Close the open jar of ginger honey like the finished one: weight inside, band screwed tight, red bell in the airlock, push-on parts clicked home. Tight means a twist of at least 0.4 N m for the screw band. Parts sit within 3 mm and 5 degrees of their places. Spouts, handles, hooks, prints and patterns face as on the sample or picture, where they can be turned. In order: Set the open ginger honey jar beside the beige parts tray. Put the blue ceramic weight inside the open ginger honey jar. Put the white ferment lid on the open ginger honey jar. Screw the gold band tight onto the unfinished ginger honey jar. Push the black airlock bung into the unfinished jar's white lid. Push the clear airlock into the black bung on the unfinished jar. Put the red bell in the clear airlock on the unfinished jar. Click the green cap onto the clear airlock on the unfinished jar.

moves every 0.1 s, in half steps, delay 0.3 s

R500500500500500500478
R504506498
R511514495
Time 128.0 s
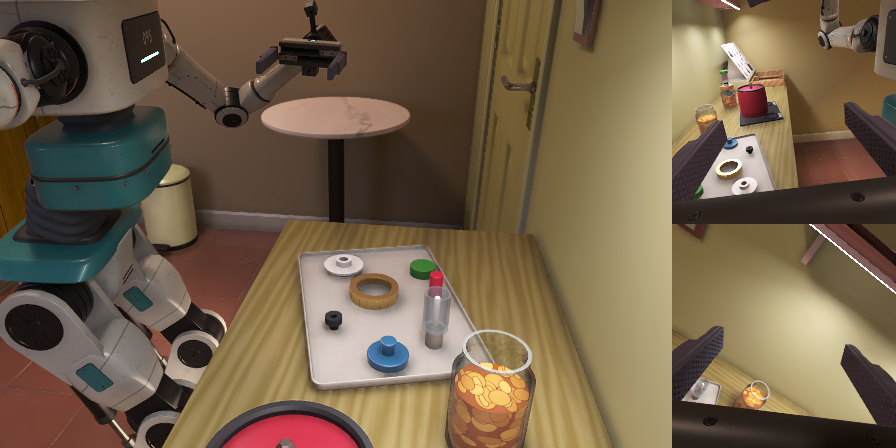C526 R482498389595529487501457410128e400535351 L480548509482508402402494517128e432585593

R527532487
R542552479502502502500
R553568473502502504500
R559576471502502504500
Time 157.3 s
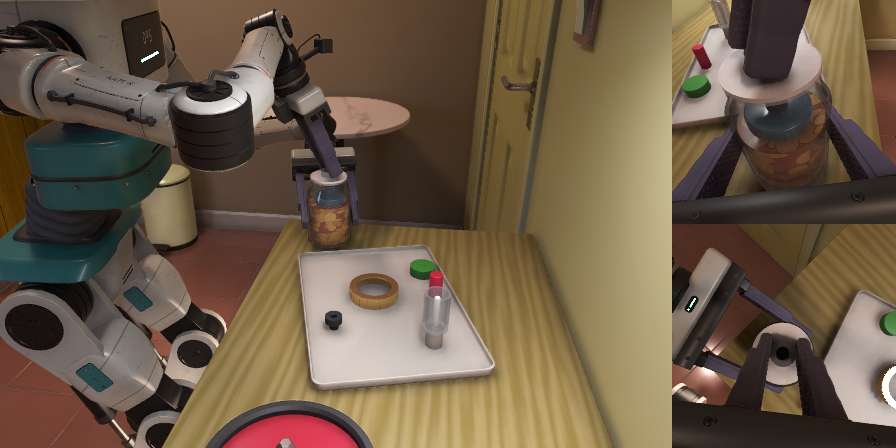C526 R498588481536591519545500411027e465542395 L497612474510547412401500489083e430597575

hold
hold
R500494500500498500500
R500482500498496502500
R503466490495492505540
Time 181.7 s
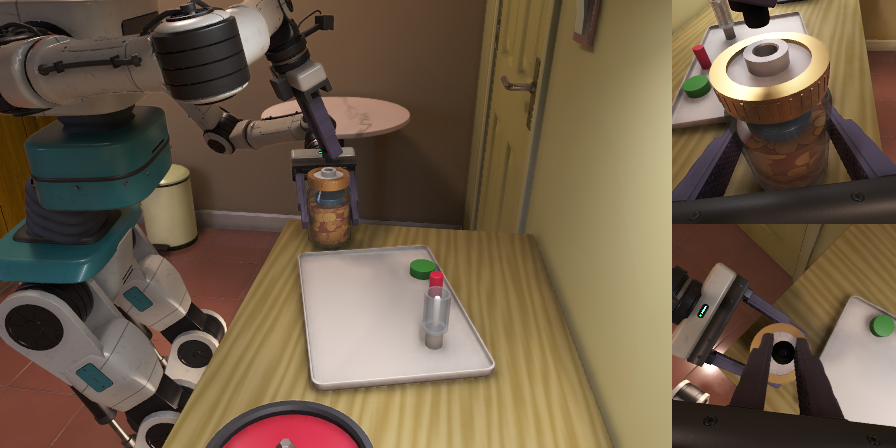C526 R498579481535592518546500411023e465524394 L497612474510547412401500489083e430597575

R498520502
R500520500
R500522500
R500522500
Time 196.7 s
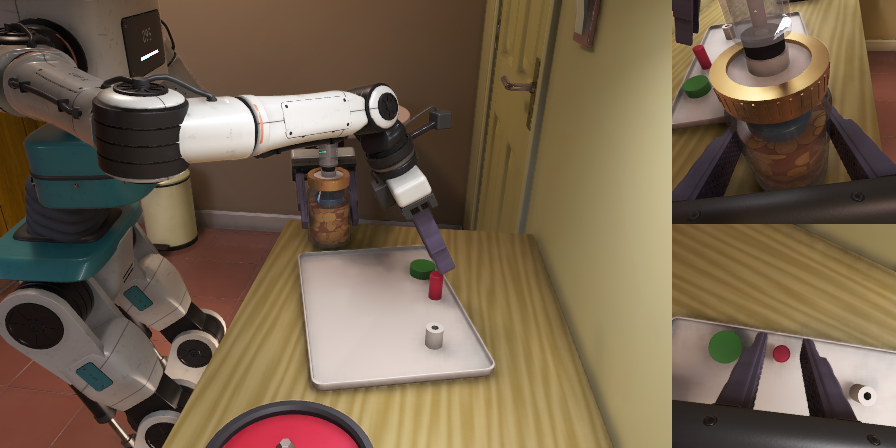C526 R540606427544590506514500401036e453539376 L497612474510547412401500489083e430596575

R500502500
R500500500500500500480
hold
hold
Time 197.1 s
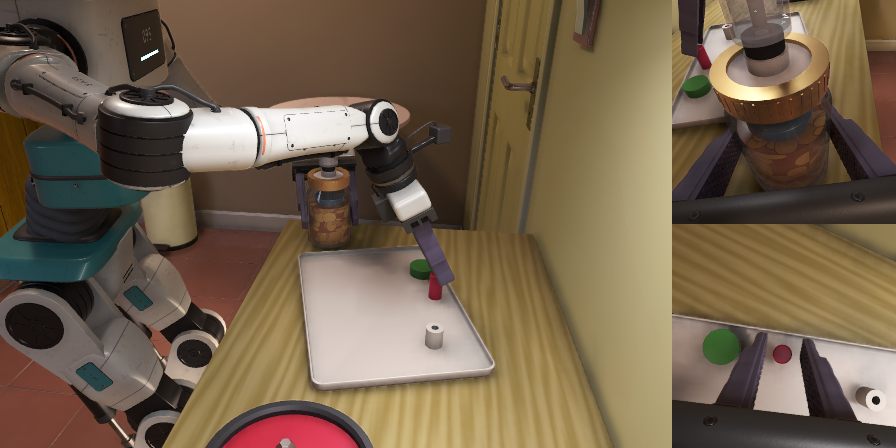C526 R540611428544590506514500401036e453541376 L497612474510547412401500489083e430596575

hold
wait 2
R500498500500500500495
R500488500
R498474502
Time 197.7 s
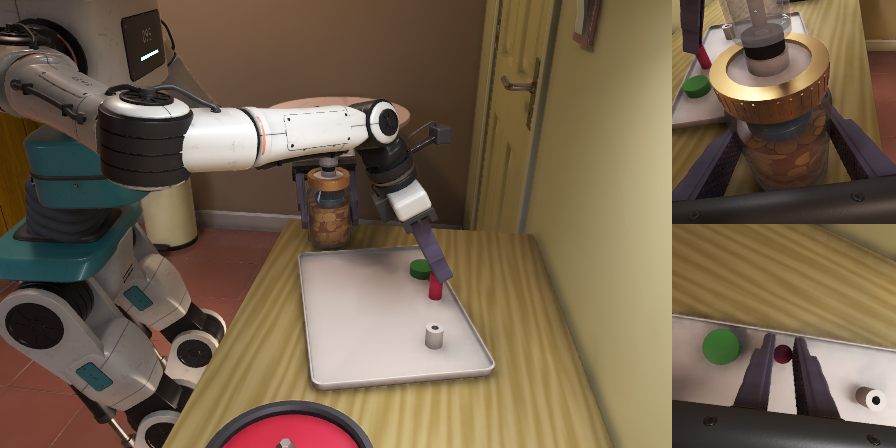C526 R540611428544590506514500401019e453541376 L497612474510547412401500489083e430596575

R491454511500496500500
R481438525500492500500
R467432540500490500500
R456432556500490502500
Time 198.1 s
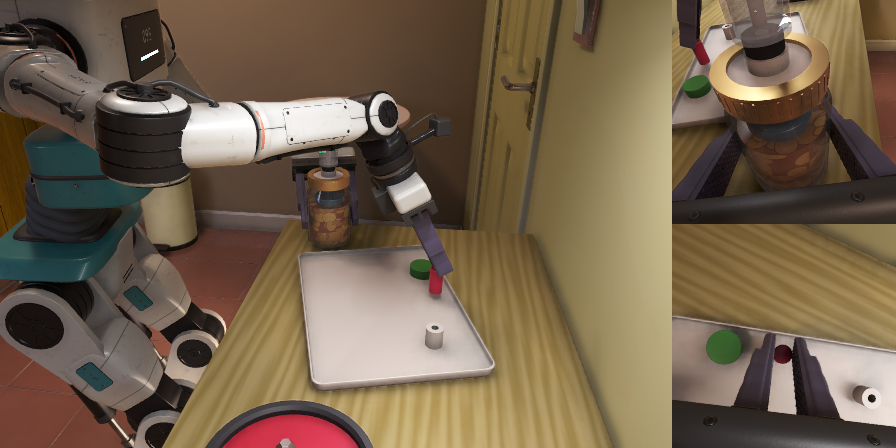C526 R540607428544590506514500401019e453540376 L497612474510547412401500489083e430596575

R451432562500490502500
R452432564500488500500e507464509
R449434563500488500500
R449432563500490502500
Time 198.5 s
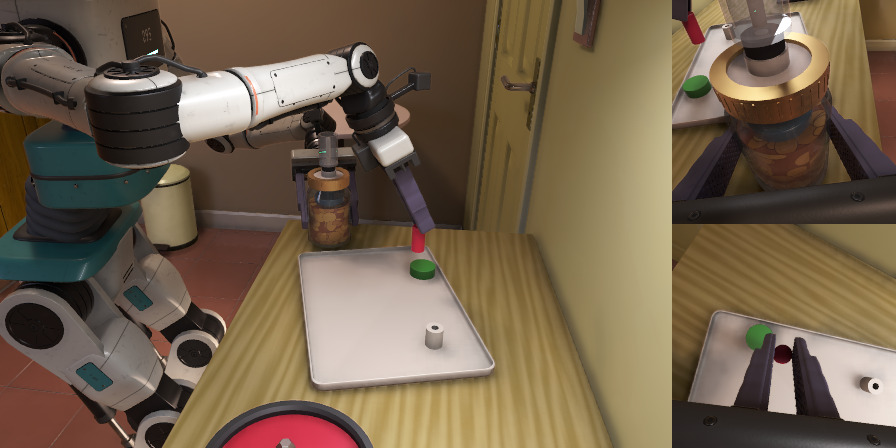C526 R532592438543590510521500402019e453535375 L497612474510547412401500489083e430596575

R451432562500490502500
R451432562500488502500
R451432562500488500500
R451434562500488500500
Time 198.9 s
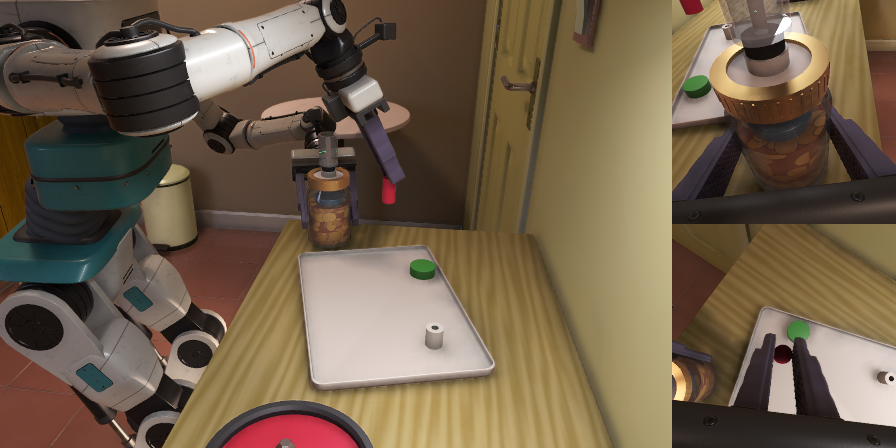C526 R522577452543590513529500404019e455527378 L497612474510547412401500489083e430597575

R450436565500488502500
R448442567500490502500
R448464567500490500500
R451486562500490500500
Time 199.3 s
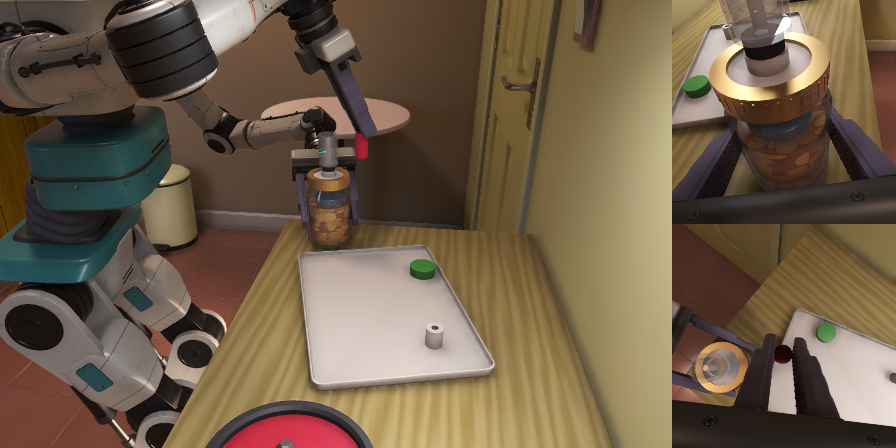C526 R512564463542590516537500407019e458520384 L497612474510547412401500489083e430597575

R463500545500492500500
R477504527
R490504513
hold
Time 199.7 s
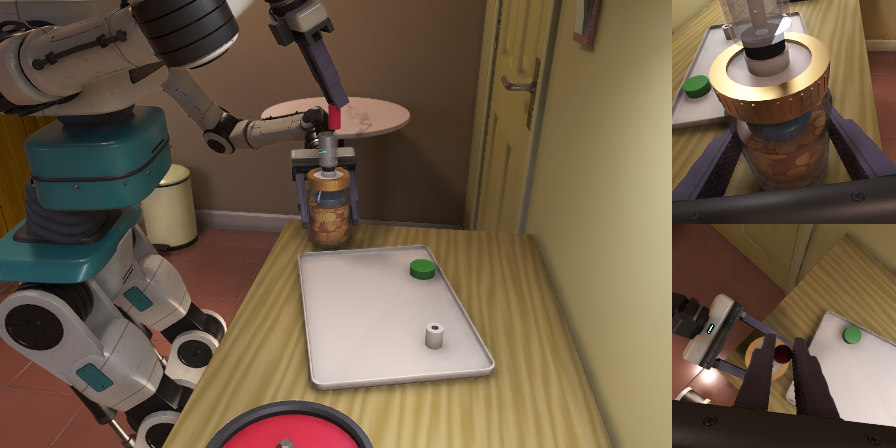C526 R501556478540590519544499410019e462514393 L497612474510547412401500489083e430597575

hold
hold
hold
R502508498
R502518498e499506494
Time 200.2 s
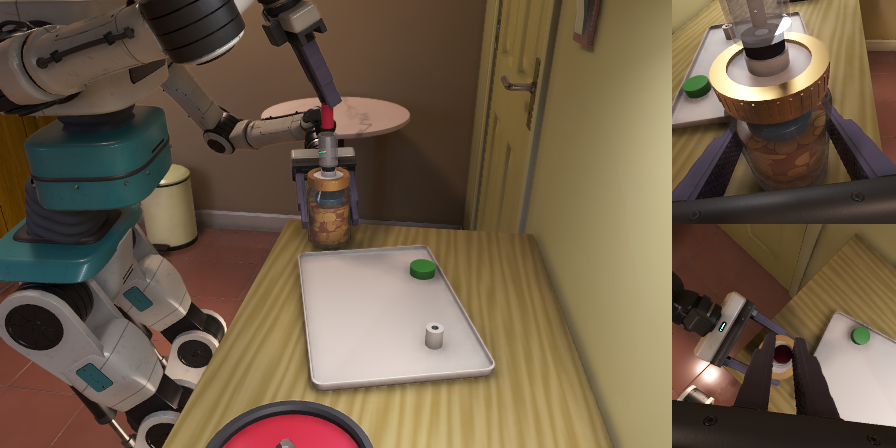C526 R498556481540590520545499411019e463513396 L497612474510547412401500489083e430597575

R502524500e499506494
R500528500
R498536500
R500542500500498500500
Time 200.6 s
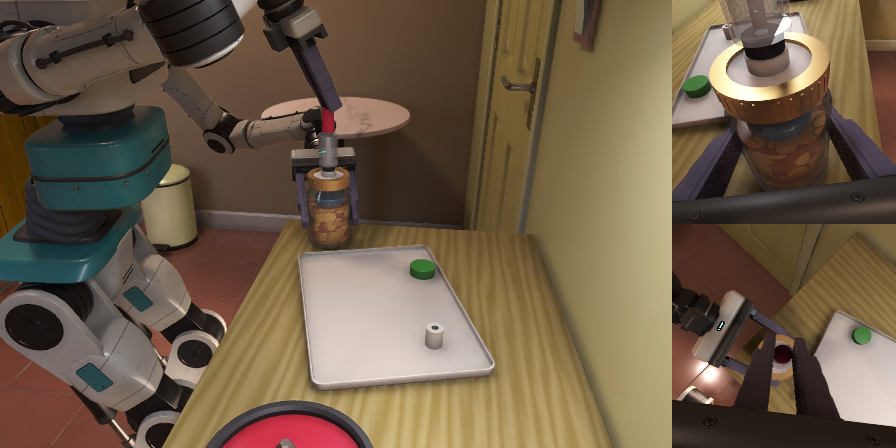C526 R498558481540590520545500411019e463514395 L497612474510547412401500489083e430597575

R500534500
R500522500500500500511
hold
hold
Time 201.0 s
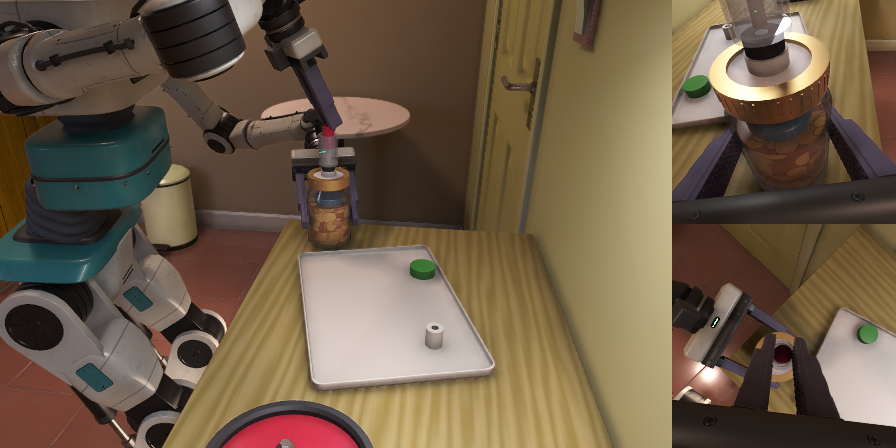C526 R498567481539590520546500411019e464517394 L497612474510547412401500489083e430597575

hold
hold
hold
hold
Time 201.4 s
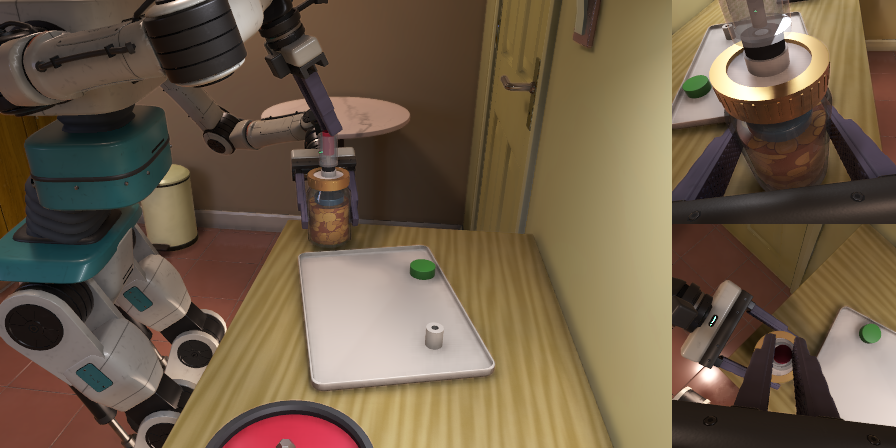C526 R498568481539590520545500411025e464519394 L497612474510547412401500489083e430597575

hold
R500488500
R502474498500502500527
R513462488500506500500
R527460476500510500500
R549488456500512500500
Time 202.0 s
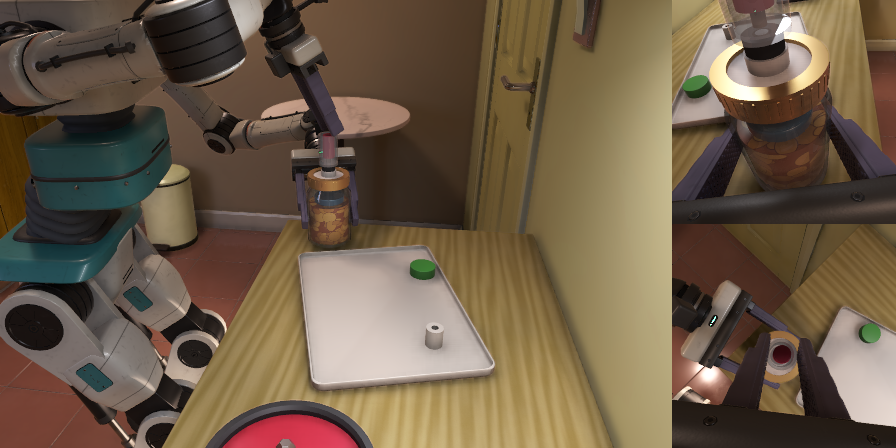C526 R498568481539590520545500411030e464518394 L497612474510547412401500489083e430597575

R565524442500512500500
R569552437500512502500
R563566442500512500500
R556576449500512498500
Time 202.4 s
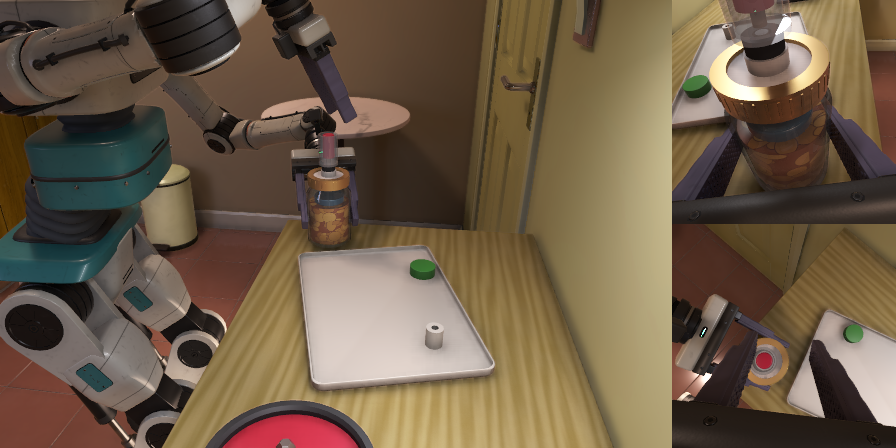C526 R502561478541590518541500409057e462516392 L497612474510547412401500489083e430597575

R551582453500514498500e491536479
R547584458500512500500e494532487
R547586458500512500500
R547586458500512498500
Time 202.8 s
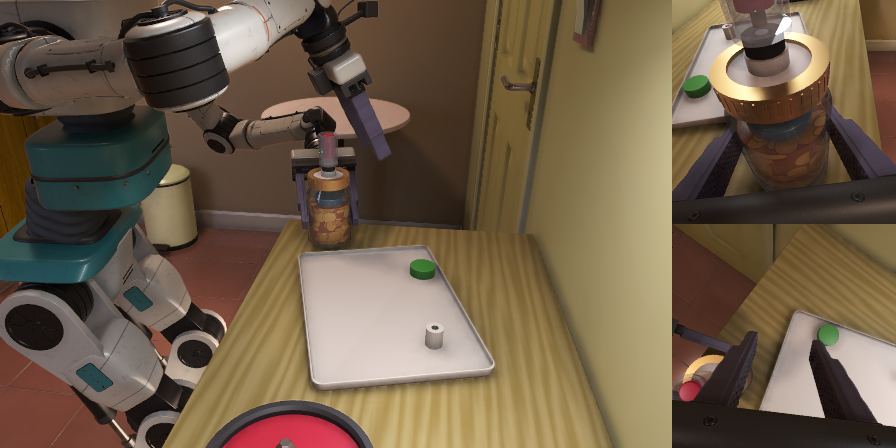C526 R517572464541590514532500405057e460525386 L497612474510547412401500489083e430597575

R545584458500512498500
R541578461500512500500
R538568465500510500500
R527550476500506498500
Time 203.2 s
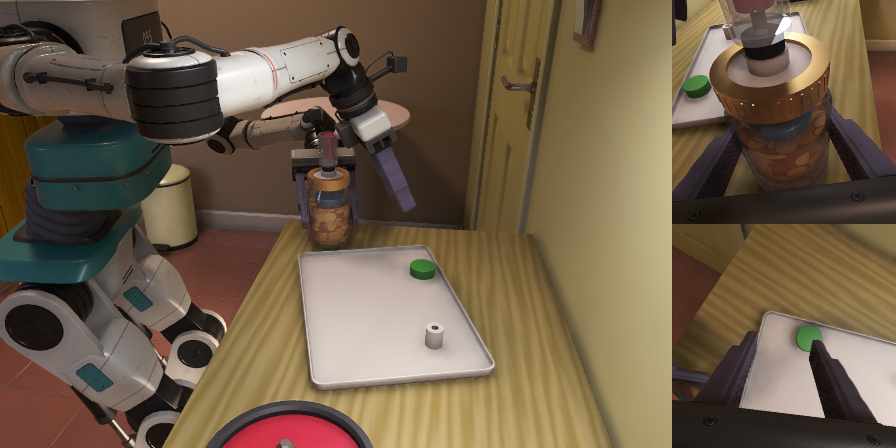C526 R528594454542590510522500402057e459533384 L497612474510547412401500489083e430597575

R516530486500504498500
R507512493
hold
hold
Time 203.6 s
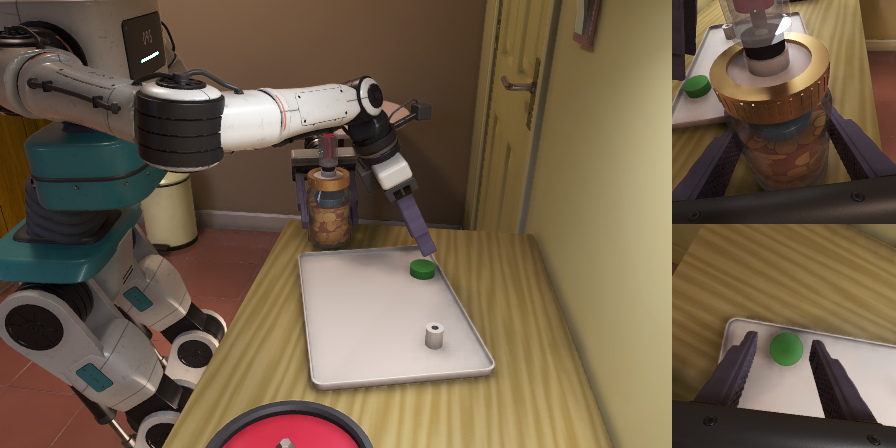C526 R536607447543590507515500401057e460539384 L497612474510547412401500489083e430597575

hold
R500508500
R502520500
R502532500
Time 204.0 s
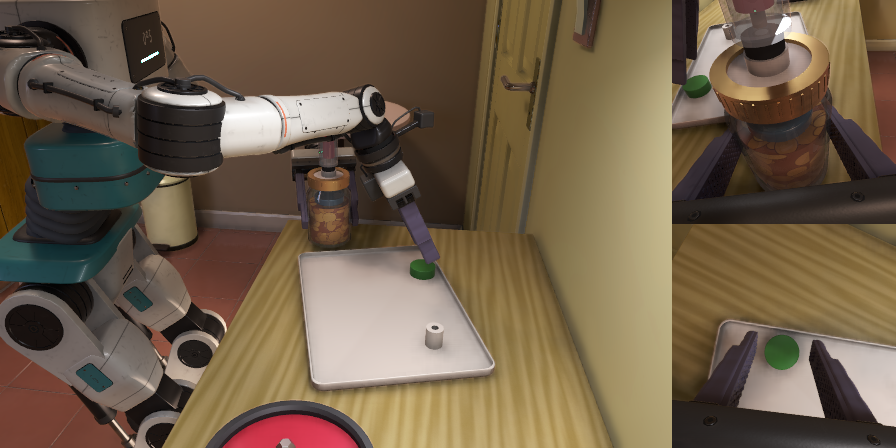C526 R537610446543590506514500401057e460540385 L497612474510547412401500489083e430597575

R500536500
R500532500
R500522500
R500512500
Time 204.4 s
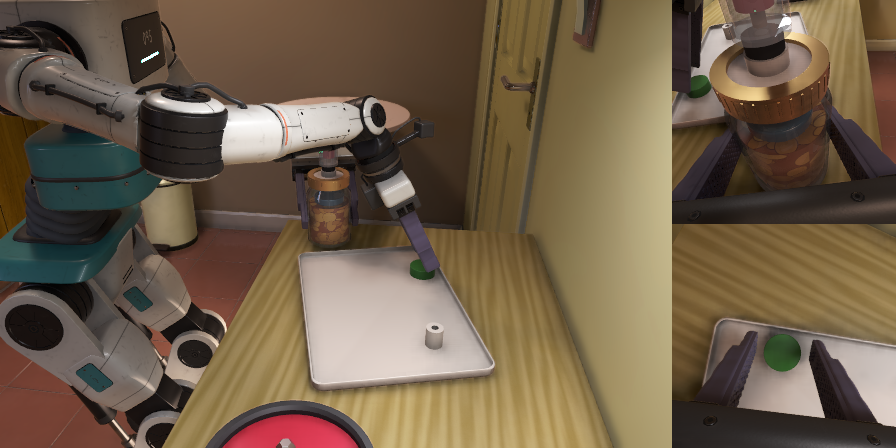C526 R537615446543590506514500401057e460542385 L497612474510547412401500489083e430597575

hold
hold
R500500500500500500460
R500500500500500500460
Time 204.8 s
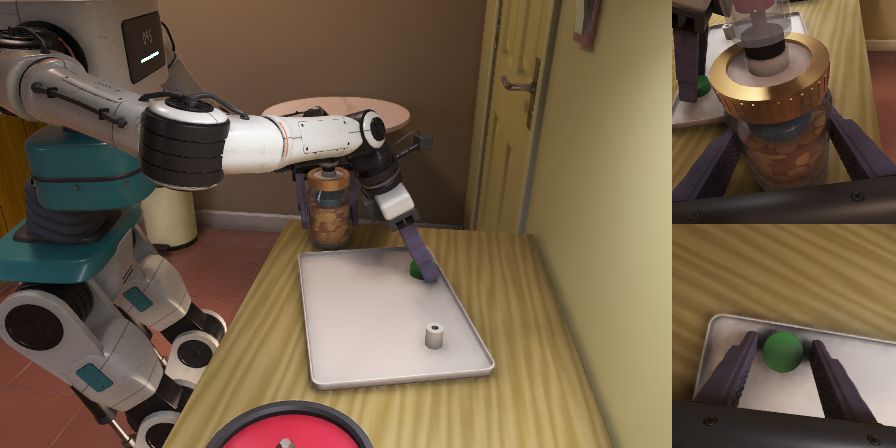C526 R537619446543590506514500401057e460545386 L497612474510547412401500489083e430597575

R500500500500500500460
hold
R500500500500500500460
R500500500500500500490
R500498500500500500490
R500488500500500500490
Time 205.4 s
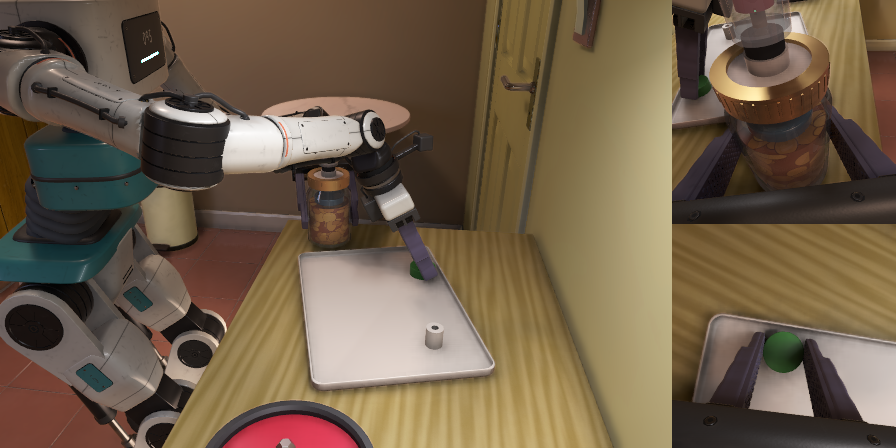C526 R537619446543590506514500401042e460545386 L497612474510547412401500489083e430597575

R498472502
R489450509500496500500e499468492
R480430519500492500500e497460488
R465420530500488500500
R455418540500488502500
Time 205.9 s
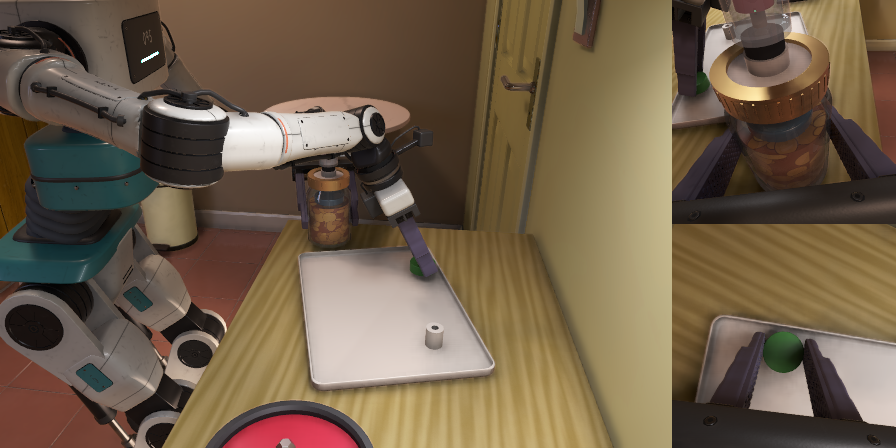C526 R537616446543590506514500401042e460543385 L497612474510547412401500489083e430597575

R449416545500488502500
R449416545500488502500
R449416545500488500500
R449418547500488500500
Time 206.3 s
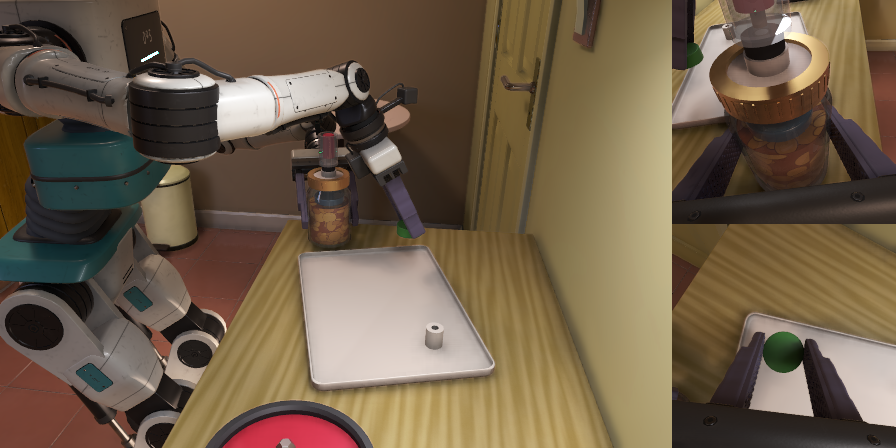C526 R532602451544590509521500402042e459535383 L497612474510547412401500489083e430597575

R449418547500488502500
R449416547500488502500
R447420547500488502500e507452523
R444430549500486500500
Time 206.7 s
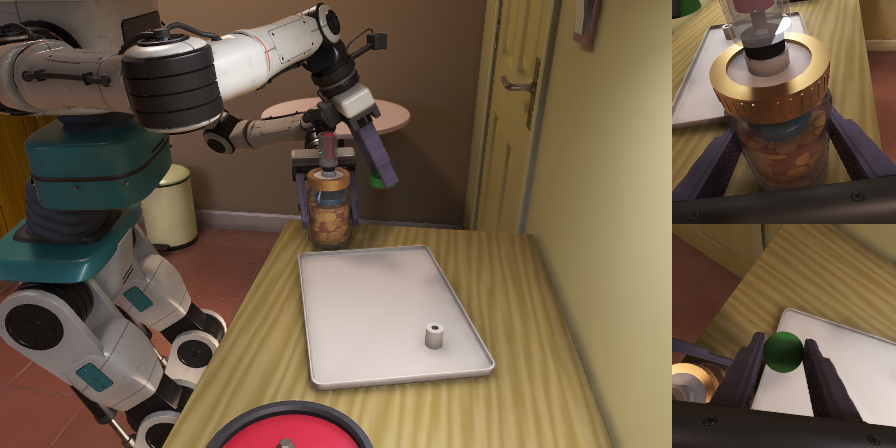C526 R519581462543590513530500405042e460528384 L497612474510547412401500489083e430597575

R440458552500486500500
R442488551500488500500
R457508540500492502500
R473512524500494502500
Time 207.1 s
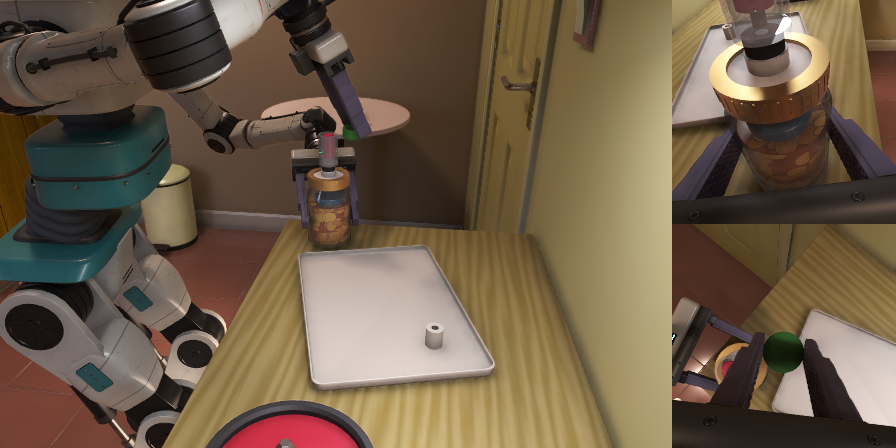C526 R509566471541590517538500407042e461518389 L497612474510547412401500489083e430597575

R487510512
hold
hold
hold
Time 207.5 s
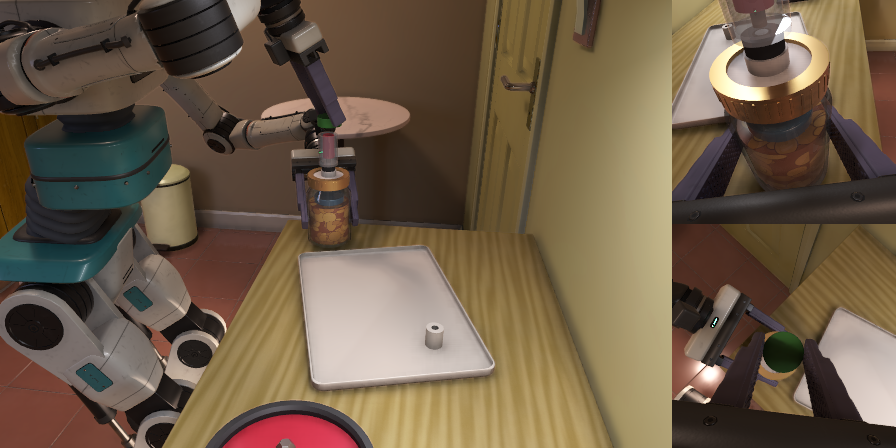C526 R498564480539590520545500411042e463516394 L497612474510547412401500489083e430597575

R502508500
R502516500
R500518502
R500518502
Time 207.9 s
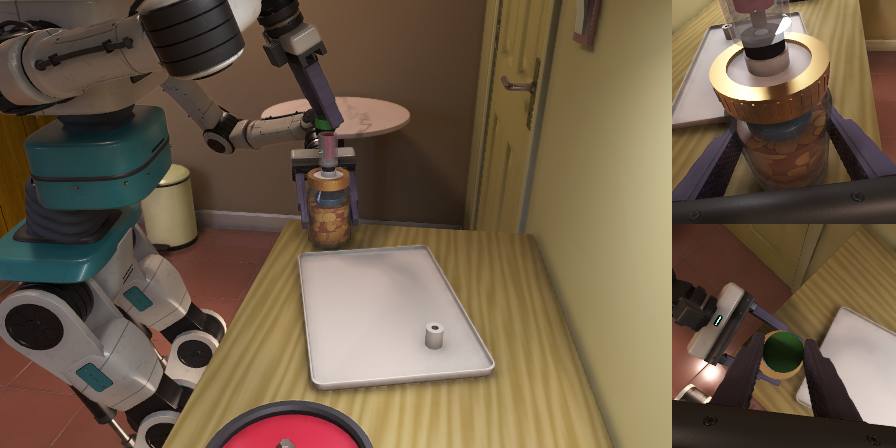C526 R497564481539590520546500411042e463517394 L497612474510547412401500489083e430597575

R500518500
R500518500
R500518500
R500520500
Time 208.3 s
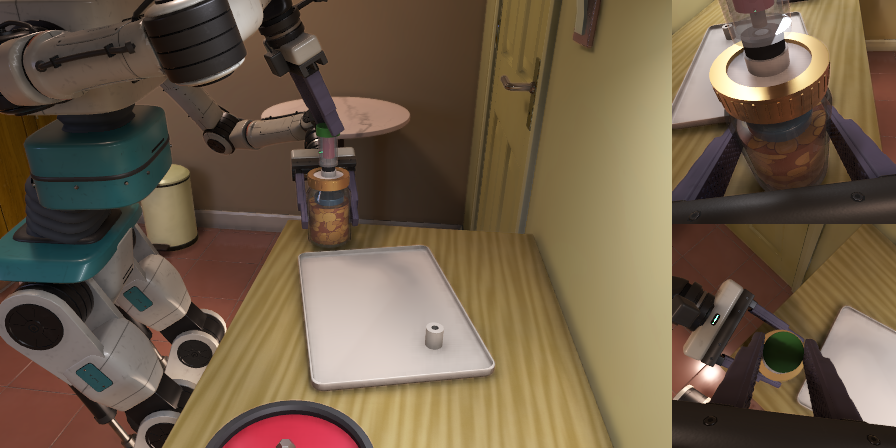C526 R498568481539590520546500411042e464518394 L497612474510547412401500489083e430597575

R500526498
R500530498
hold
R500532500
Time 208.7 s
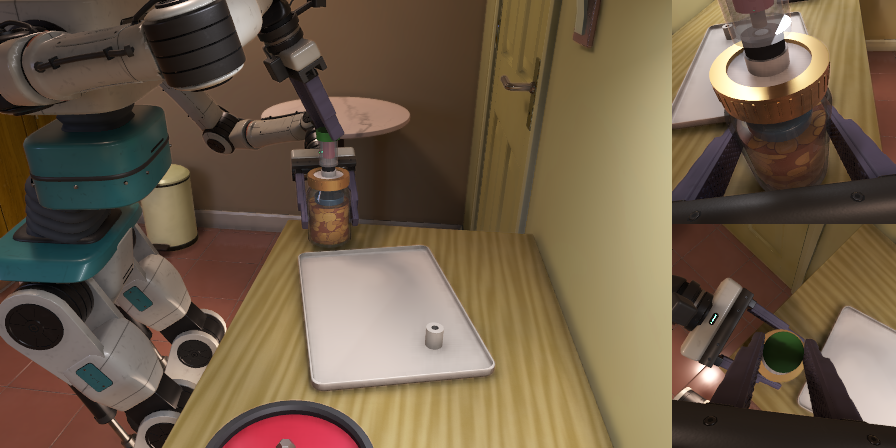C526 R497570481540589520546500411042e464520393 L497612474510547412401500489083e430597575

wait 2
R500522500
R500514500
R500506500
R500498500500500502528 L500500498500500500529
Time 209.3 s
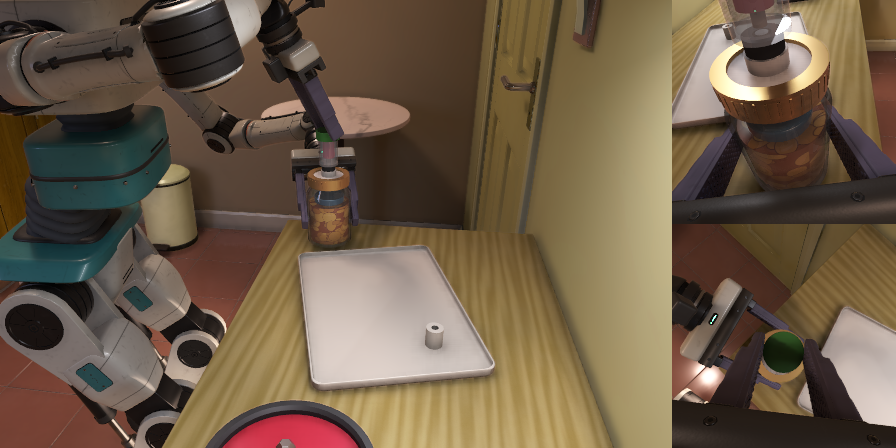C526 R497570481540589521546500411042e464520393 L497612474510547412401500489083e430597575

R500496500
hold
L500500500
hold
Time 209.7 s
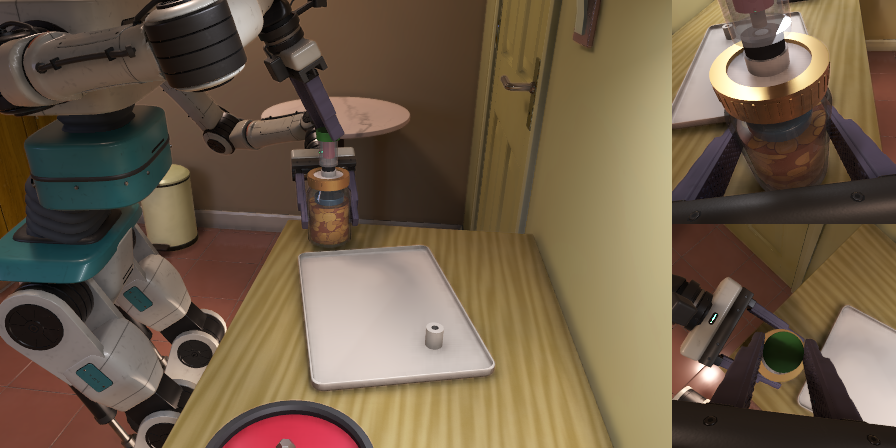C526 R498570481539590520546500411042e464520393 L497612474510547412401500489083e430597575

hold
R500498500 L500500502
R500488498 L499498512
R496474499 L497496525
R483456492 L494490547
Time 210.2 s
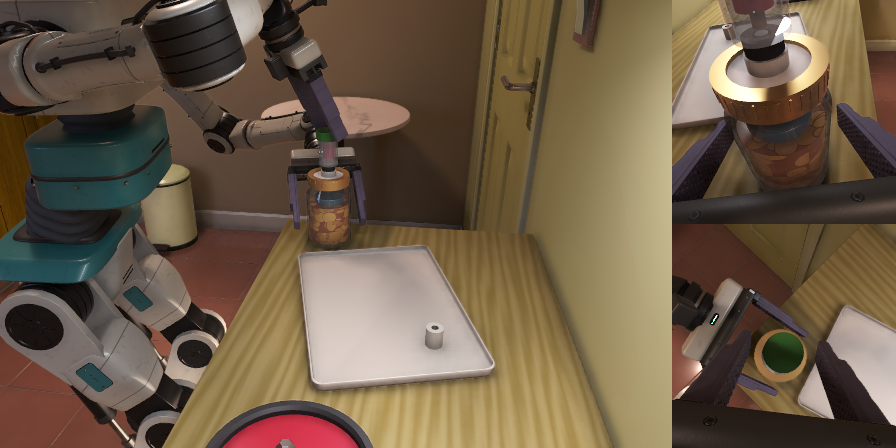C526 R498569481539590520546500411070e464520393 L497611474510547412401500489112e430597575

R468442484e482460488 L492484569
R453440476e477462479 L490472584
R444450473 L491460588
R455468475 L492456580
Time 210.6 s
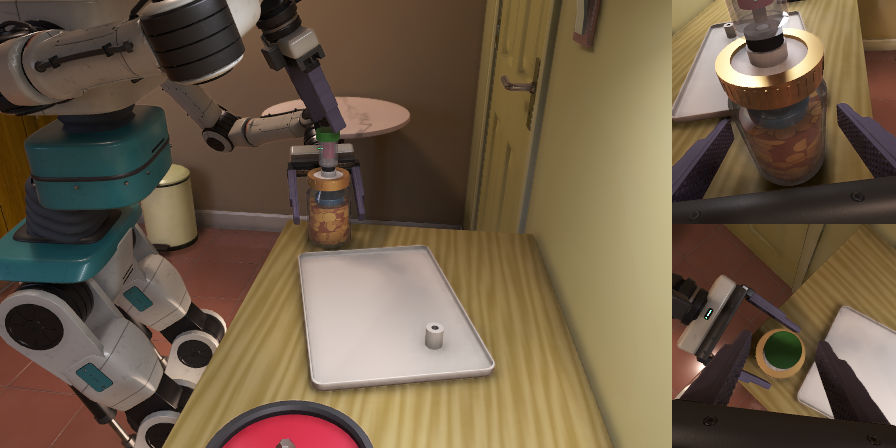C526 R496564480539590521546500411070e463517393 L496610480510547412401500489112e428596579

R472482485 L492458565
R487492494 L494470547
L497480529
L497492512
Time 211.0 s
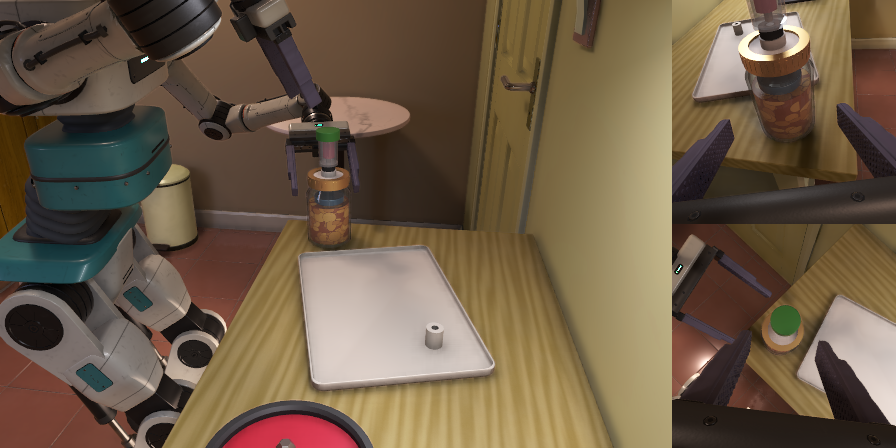C526 R486553475540589521546500411070e458511388 L494603498510547412401501489112e423592591

L500498504
hold
hold
hold
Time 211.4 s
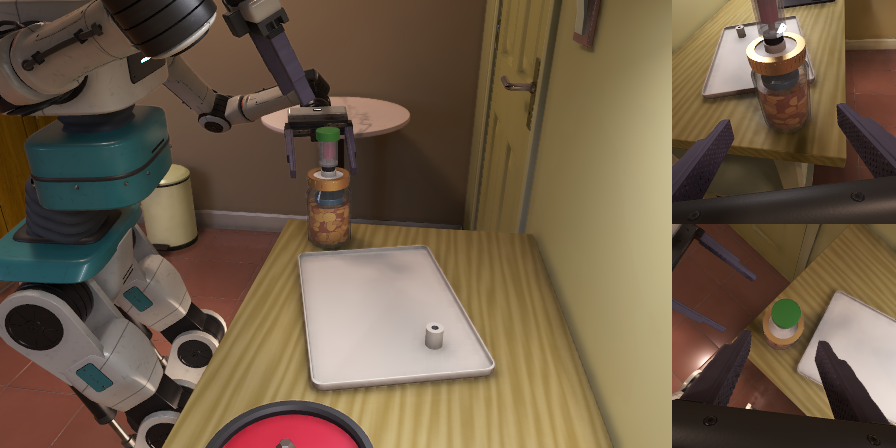C526 R484552474539590520546500411070e458510388 L493598505510547412401500489112e422589595

hold
hold
hold
hold
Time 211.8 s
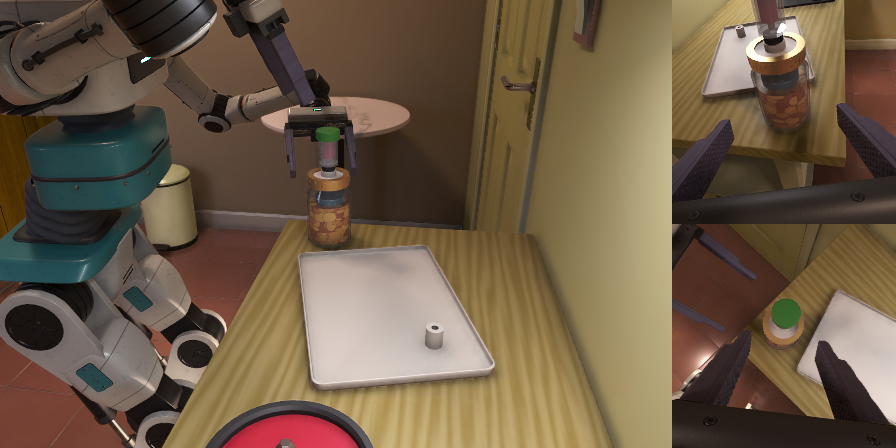C526 R484552474539590520546500411070e458510388 L493598505510547412401500489112e422589595

hold
hold
hold
hold
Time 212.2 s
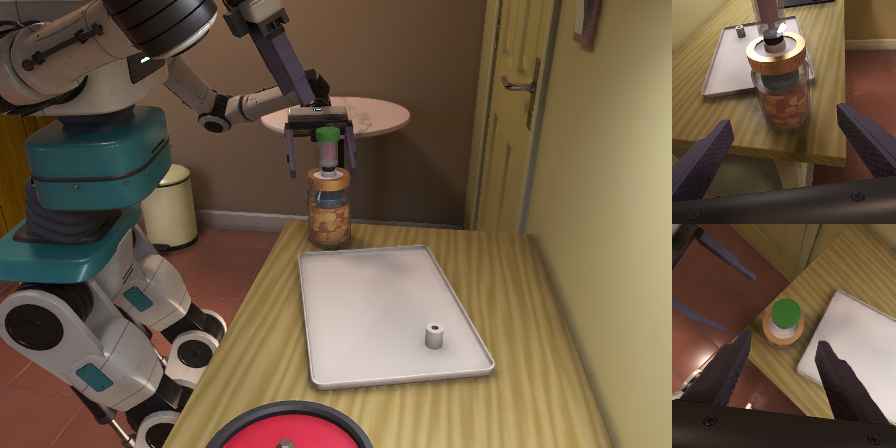C526 R484552474539590520546500411070e458510388 L493598505510547412401500489112e422589595

done
